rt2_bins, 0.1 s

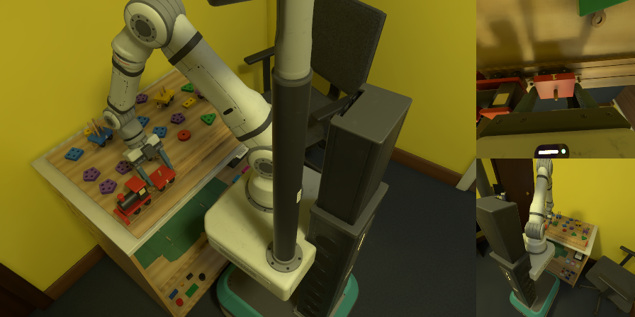R 399 149 831, -42 0 -91, 0 -100 0, 73. Base. Camera -268 459 1620, 47 -48 -74, -77 -63 -9

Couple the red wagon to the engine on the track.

0 128 128 128 128 128 128 107 128 128 128
